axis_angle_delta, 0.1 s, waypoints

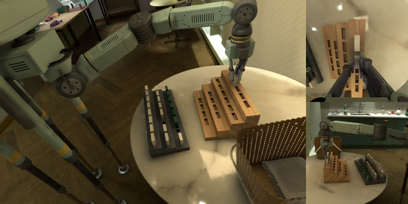R 891 -4 911, 0 0 -100, 100 -8 0, 11. Base. Camera 596 -577 1346, -9 75 -65, 98 -6 -19

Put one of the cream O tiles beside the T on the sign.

position: 0.0 0.0 -0.1; gripper: 2.1
base: 0.0 0.0 0.0
